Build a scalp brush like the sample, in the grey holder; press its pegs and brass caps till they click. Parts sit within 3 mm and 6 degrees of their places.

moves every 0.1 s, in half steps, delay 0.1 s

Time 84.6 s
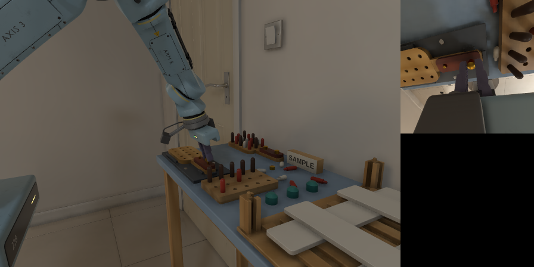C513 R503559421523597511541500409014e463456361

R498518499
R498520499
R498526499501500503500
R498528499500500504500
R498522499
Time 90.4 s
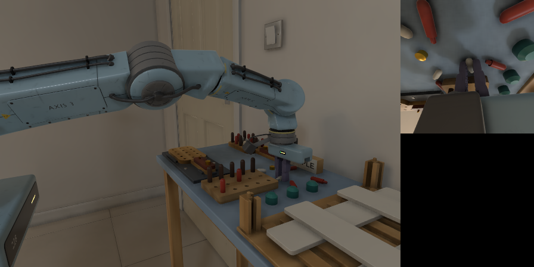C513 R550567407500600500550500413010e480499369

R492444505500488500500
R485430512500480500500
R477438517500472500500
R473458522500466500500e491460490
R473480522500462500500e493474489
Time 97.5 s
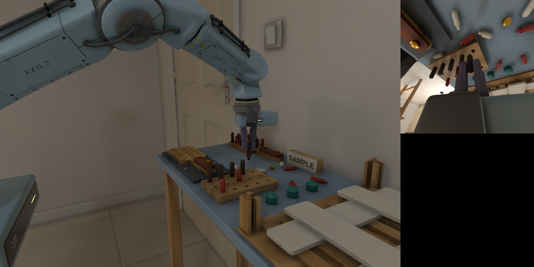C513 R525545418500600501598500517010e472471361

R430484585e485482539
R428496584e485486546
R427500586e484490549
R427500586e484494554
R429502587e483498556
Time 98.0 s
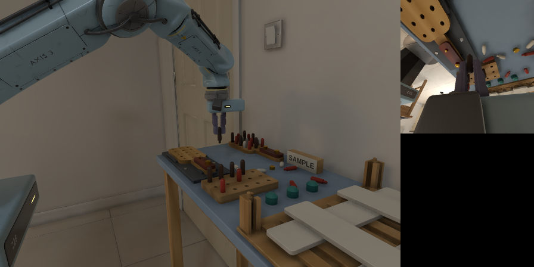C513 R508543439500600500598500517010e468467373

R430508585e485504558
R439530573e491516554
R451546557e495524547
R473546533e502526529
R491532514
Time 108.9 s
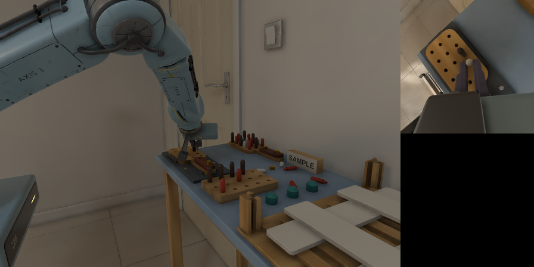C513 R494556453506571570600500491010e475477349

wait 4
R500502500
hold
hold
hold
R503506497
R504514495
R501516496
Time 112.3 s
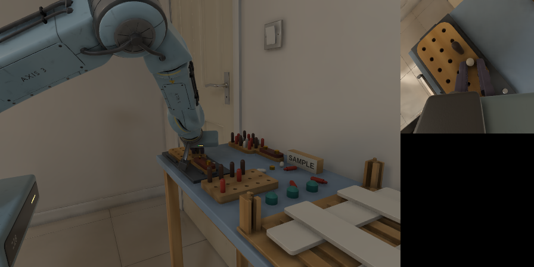C513 R494562452507570571600499491016e476478352

R500490500
R500474500497500501500
R500454500491500501500
R502442501485500501500
R504454501476500502500
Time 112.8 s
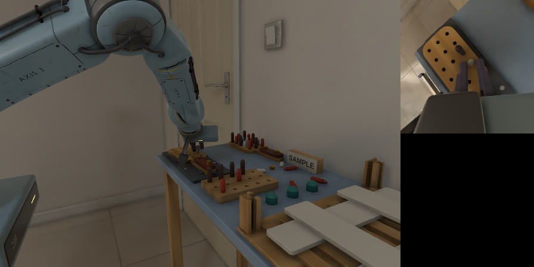C513 R494553452507574566600499491016e474474349

R504480501466500505500
R503496503462500505500
R504500501463500503500
R504502500463500503500
R504502500460500504500
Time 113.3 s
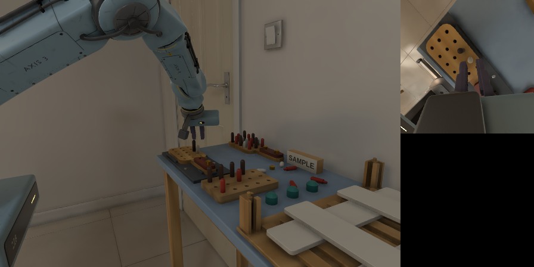C513 R495550452504593538600500491016e471469362

R504504500461500502500
R504502501461500502500
R504504501464502504500
R504506500469500503500
R503510499480500501500e495514537
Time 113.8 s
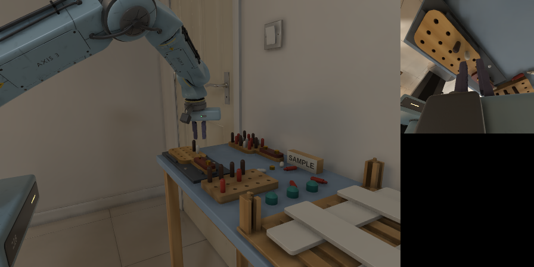C513 R497552452500600505600500491016e466469381

R500512500489500500500e501514515
R501510498
hold
hold
hold
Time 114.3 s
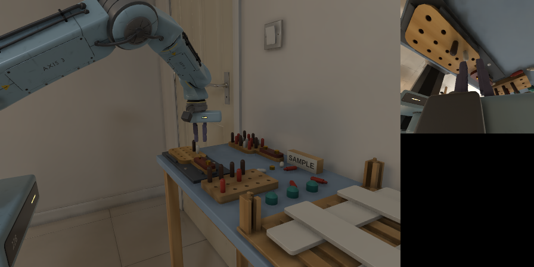C513 R497553452500600500600500491016e467471383

hold
R500510500
R503520499
R501524498
R498520499
R496528499
R496542499
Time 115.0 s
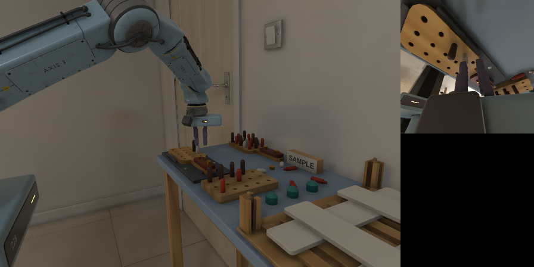C513 R497557452501600500600500491016e468474383

R498536499
R499530497
R501512498
R500494500
R500490500
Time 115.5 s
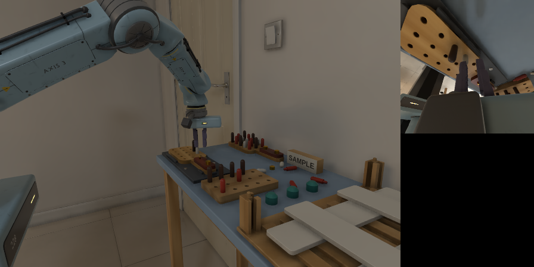C513 R497558452500600500600500491016e467473384

hold
hold
hold
R501488498
R505474493
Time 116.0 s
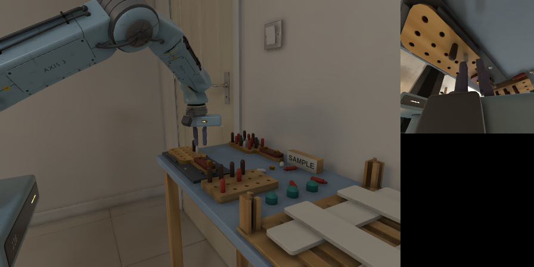C513 R497556452500600500600500491016e467472383

R512464473
R521464448
R532474426e507478436
R537492413
R539500406
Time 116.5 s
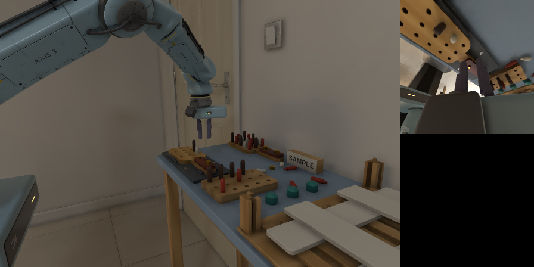C513 R502548439500600500600500491016e467466371

R539500406
R539500408
R539500406e506496432
R540500404
R538504410
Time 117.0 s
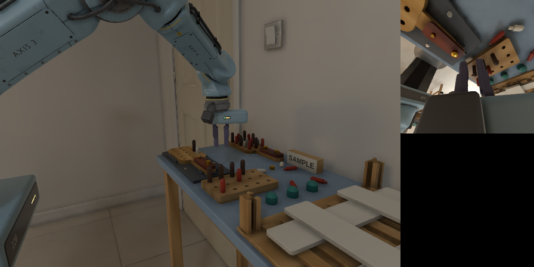C513 R514548410500600500600500491016e469464352

R532516425
R525526439
R515528465
R505522487
R501514498
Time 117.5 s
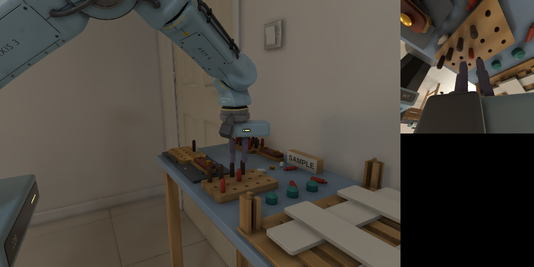C513 R520553397500600500600500491016e470466344

hold
hold
hold
hold
R500508500
R500518500
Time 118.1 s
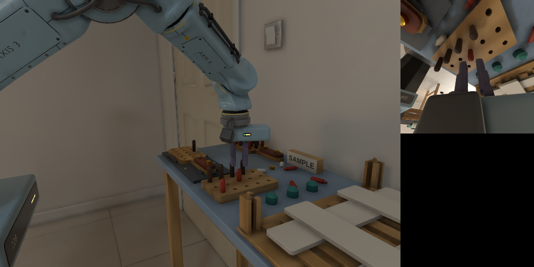C513 R520555397500600500600500491016e470467344

R500524500e510520497
R499522502
R502518501
R504514500
R503508499
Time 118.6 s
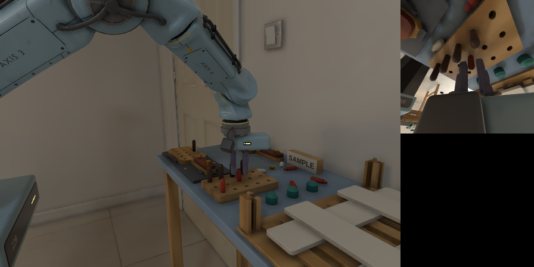C513 R521561397500600500600500491016e472471344

hold
hold
hold
R500500500500500500485
hold
hold
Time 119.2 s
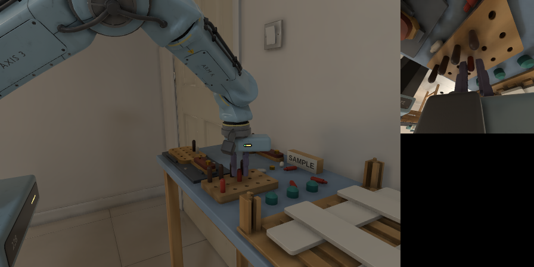C513 R520561397500600500600500491011e472471344

hold
R500498500
R500488500
R500472500
R500450500
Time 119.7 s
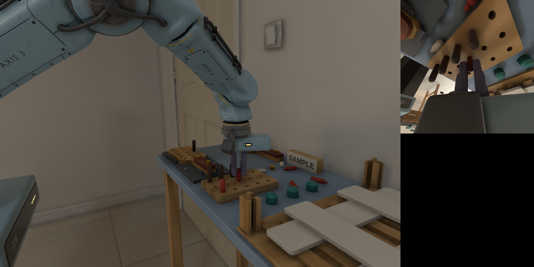C513 R520559397500600500600500491010e471469344

R499434504
R491434518
R482442538
R470464564e492484533
R462484584
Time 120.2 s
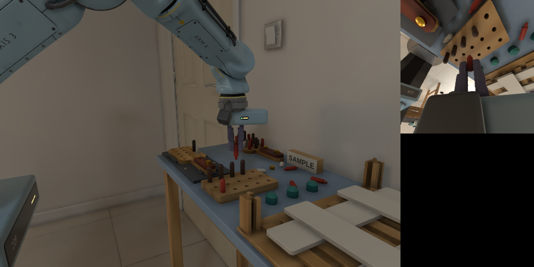C513 R518543403501600500600499491010e467461349

R458498589
R458500591
R458500589
R458504589e500512558
R458514589
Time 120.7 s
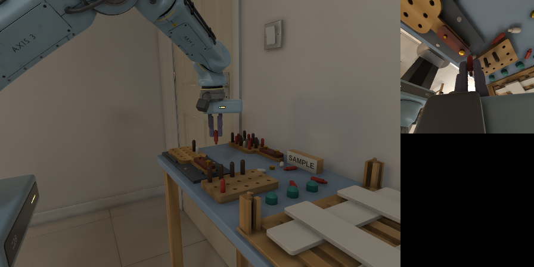C513 R506542428500600500600500491010e466461365

R464528580
R468546569
R477556551
R488544526
R495528509
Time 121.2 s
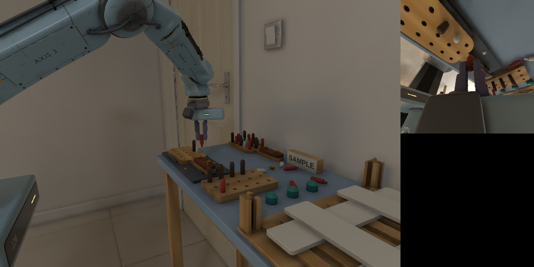C513 R497553446500600500600500491010e467469378

R500514500
hold
hold
hold
hold
R500504500
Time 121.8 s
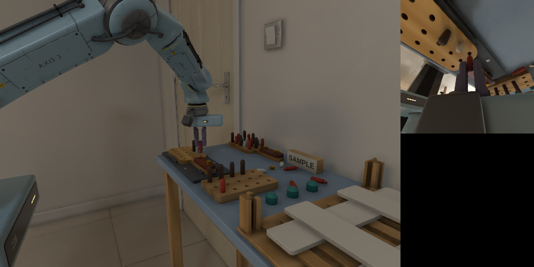C513 R497555446500600500600500491010e467470379

R500510500
R500514500
R500514500
R498516499
R499520497501500503500
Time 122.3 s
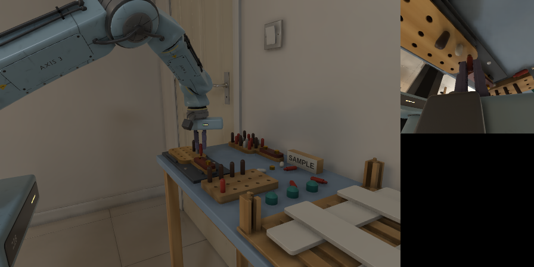C513 R497558446500600500600500491010e468471379

R499524497
R497528497
R497526497
hold
R498510499
R500504500497500501500
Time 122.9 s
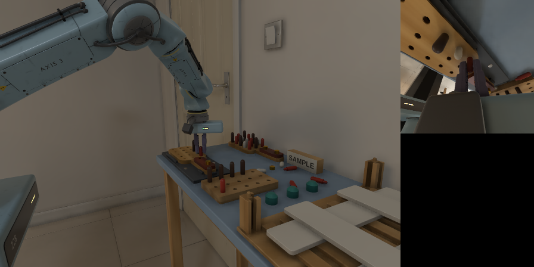C513 R497561446500600501600500491010e469473379

R500502500
hold
hold
R500502500500500500512
hold
hold
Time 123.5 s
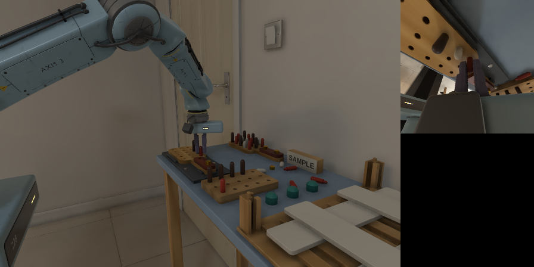C513 R497561446500600500600500491019e469473379

hold
R500494500e502500494
R498482499e498492493
R500468500e494484493
R503460499500502500500
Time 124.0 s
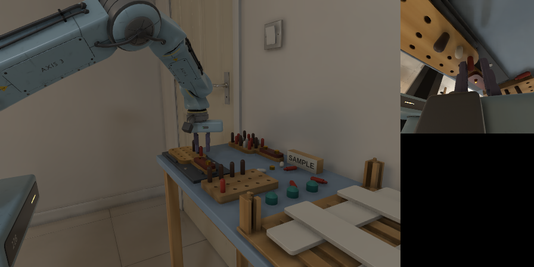C513 R497557446500600500600500491023e468471378

R520466492503504499500
R545482483507506498500
R568496472511510500500
R583500467513512500500
R592500464513514499500
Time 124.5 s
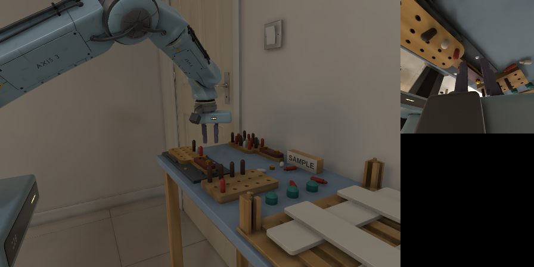C513 R511552441501600507599501484023e471472372

R592502464514514497500
R595500463514514497500
R596500461512514496500e522546476
R590504465512514496500
R588510464513514494500
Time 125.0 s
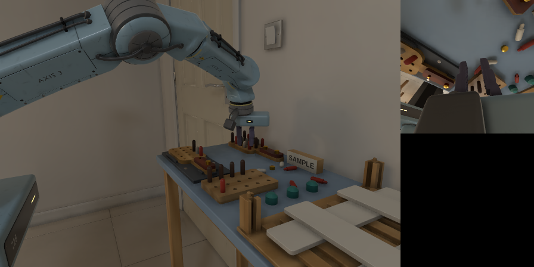C513 R534552432505598518596501472023e477484366

R570524473510510495500
R545544483505506498500
R522548493503504499500
R507536498
R502520501501500498500
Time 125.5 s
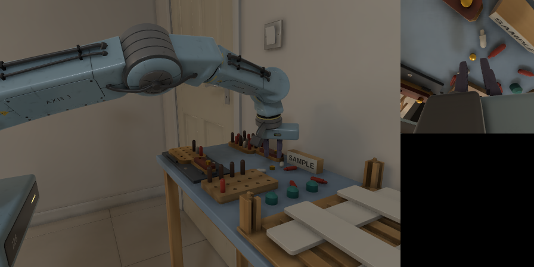C513 R548562426509597524594501465023e480495366

hold
hold
hold
hold
hold
R500508500
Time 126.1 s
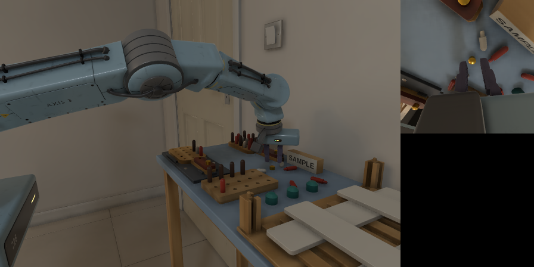C513 R548563427509597524594500465023e480496366

R500516500
R500520500
R500518500
R500514500
R503510499
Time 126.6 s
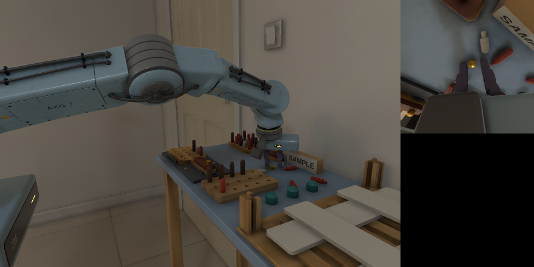C513 R548568426509597524594500465023e480498367

hold
hold
hold
R500500500500500500478
hold
hold
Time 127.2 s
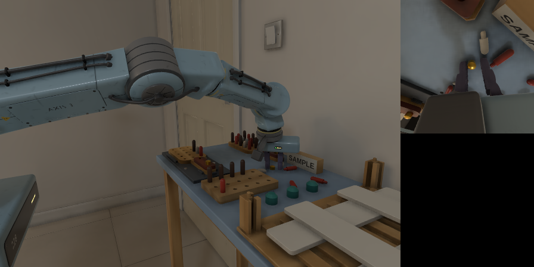C513 R548568426509597524594500465015e480499367

hold
hold
hold
R500498500
R500488500
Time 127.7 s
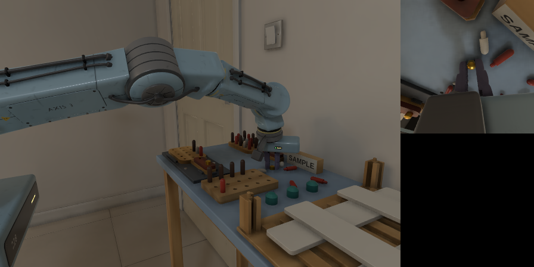C513 R548568426509597524594500465014e480499367

R496472500
R478452502
R457438505e488434468
R435444508
R417460510
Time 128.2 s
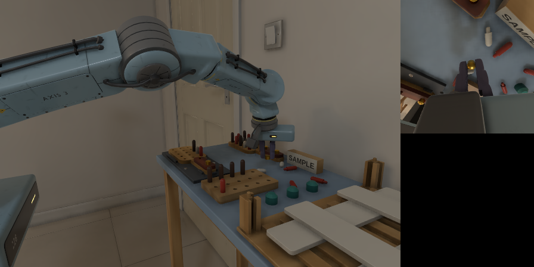C513 R540556427509597524594500465014e478485361

R406478512
R403492513
R401500512e477448483
R401500512e476452489
R404500511e475454497
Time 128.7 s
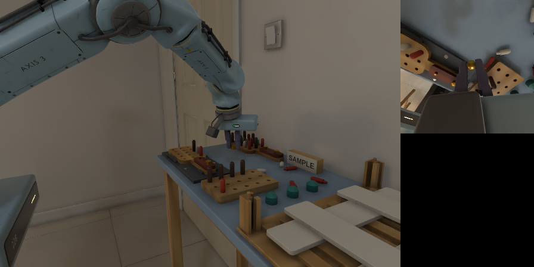C513 R513553431509597524594500465014e471468355

R410502513e474458505
R430508510e482472508
R453512506
R478516502
R493514502
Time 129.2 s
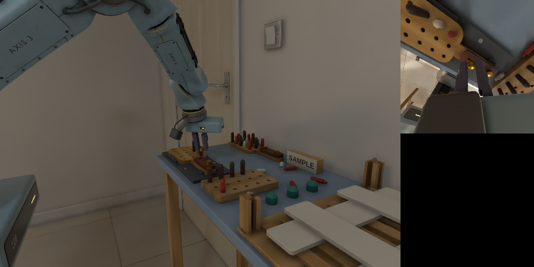C513 R496555433509597524594500465014e467461357

R499510502
hold
hold
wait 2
R501504496
R500508494
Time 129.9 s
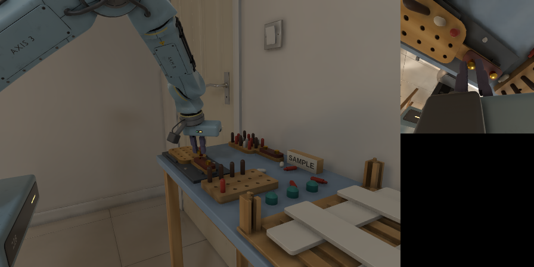C513 R496557433509597524594500465014e467462357

R500510496
R500512500
R500518500
R500520500
R498522499499500502500
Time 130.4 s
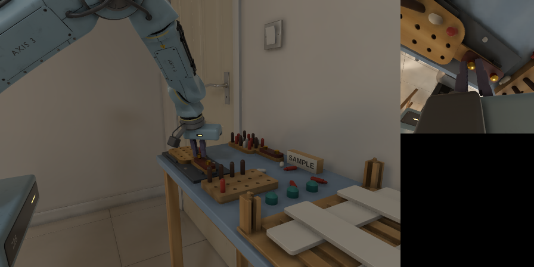C513 R496560432509597525594500465014e468463358

R498526499
R499526497
hold
R501512498
R501504498499500502500
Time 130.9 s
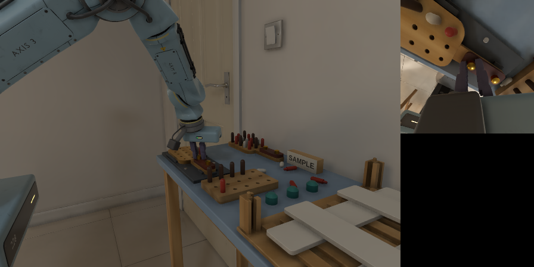C513 R496560432509596525594500465014e468463358

R501502498500500500500
hold
hold
R501502498500500500510
R501502498500500500505
hold
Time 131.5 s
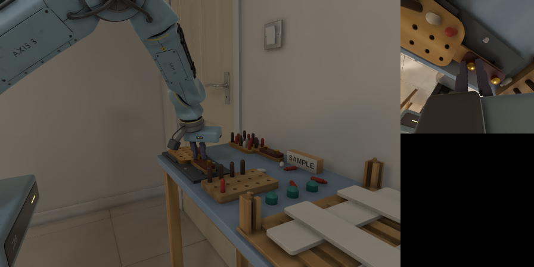C513 R496560432509596525594500465019e468463358

hold
R502494501
R500480500
R502460488498500499500
R507442469495500502500
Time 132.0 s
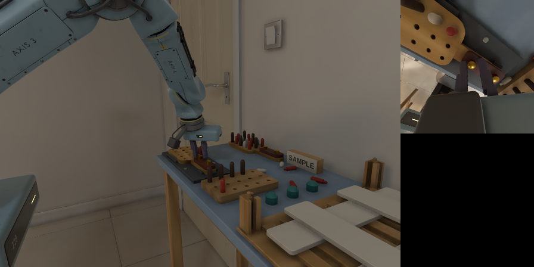C513 R496556431509597524594500465019e466461357

R515446442492500504500e484474451
R523468415488500504500e487482442
R527488399485500505500e491490445
R527496393485500507500e492492448
R527500393485500507500e492494452
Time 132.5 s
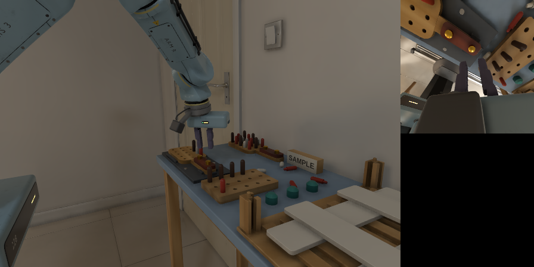C513 R502548409505599513594500465019e463456342

R530502392483500506500e493496457
R526508401485500505500e495502462
R520520418488500504500e500508470
R515528442490500503500
R509528471
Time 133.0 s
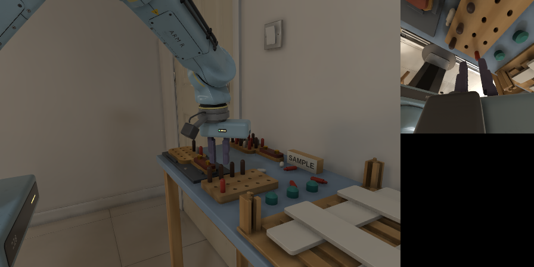C513 R508551386501600502594500465019e462457333

R503518493
R500508500
hold
hold
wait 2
R499510502499500502500
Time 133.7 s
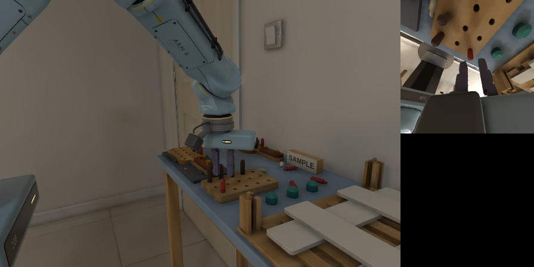C513 R509554383500600500594500465019e463458333

R499522502
R500526500
R500524500
R502520501
R503514499
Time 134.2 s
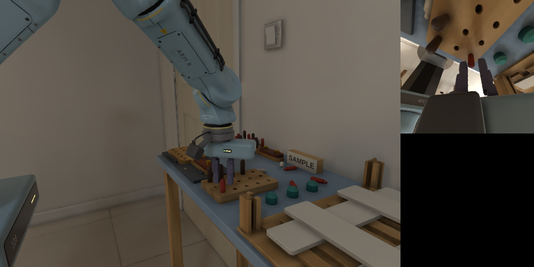C513 R509560384499600500594501465019e466461334

R503506499
hold
hold
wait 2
R500500500498500499481
hold
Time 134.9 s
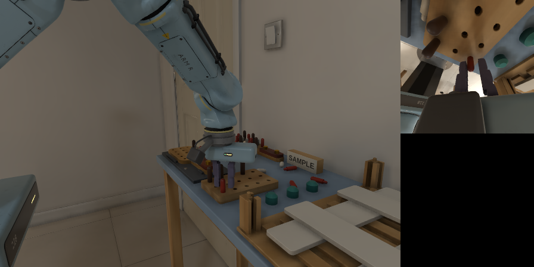C513 R509561384500600500594500465018e466462334

R500500500500500500500
hold
hold
hold
R500492500
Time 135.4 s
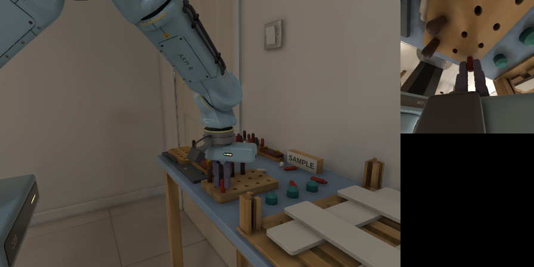C513 R509561384500600500594500465010e466462334

R500480500
R497458509
R491436524
R484434549e481470523
R476452576e492482540
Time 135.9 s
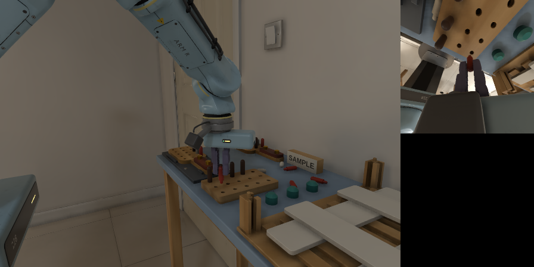C513 R508550387500600500594500465010e462455337

R471474594
R469490600
R469498601
R466500603
R467500601e507514567
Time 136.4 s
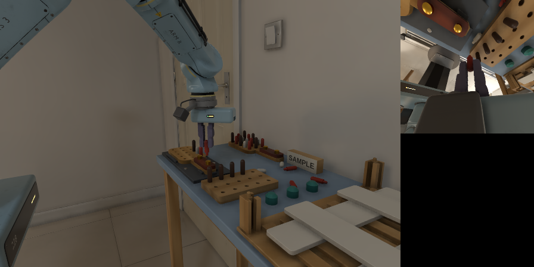C513 R500545413500600499594500465010e462455355

R469500600e507518567
R469504601e502520573
R469506601503500499500e500522575
R471520589e501528571
R477540574e506538564
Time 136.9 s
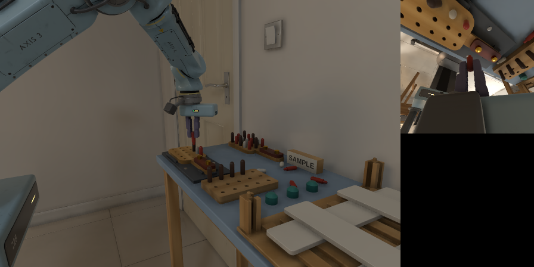C513 R491546441500600500594500465010e463461375

R484548549500500500500e509538546
R493538523
R498520506
R500508500
hold
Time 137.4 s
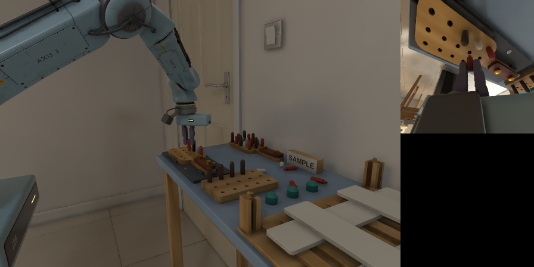C513 R488555450500600500594500465010e465467381

hold
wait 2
R500506500
R501512498
R501516498
R500514500
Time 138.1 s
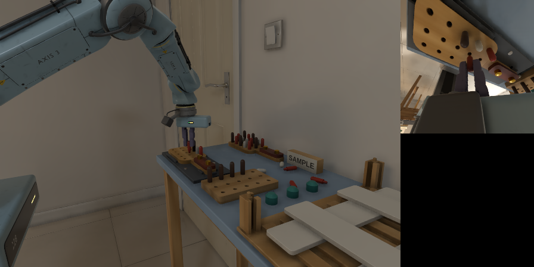C513 R488557450500600500594500465010e465468381

R499516502
R498520499499500502500
R499524497
R497528497
hold
